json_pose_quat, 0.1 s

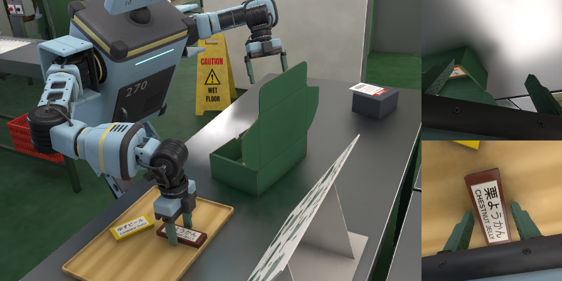R 602 -376 20, 0 1 -100, -21 98 1, 57. L 447 251 176, 36 -25 -90, 57 82 1, 110. Base. Camera 1227 -916 710, -59 65 -48, 76 64 -8
{"right": {"position": [0.602, -0.376, 0.020], "rotation": [0.001, 0.104, -0.995, -0.003], "gripper": 0.057}, "left": {"position": [0.447, 0.251, 0.176], "rotation": [0.216, 0.294, 0.929, -0.065], "gripper": 0.110}, "base": [0.000, 0.000, 0.000]}

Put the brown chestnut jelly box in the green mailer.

{"right": {"gripper": 0.032}}
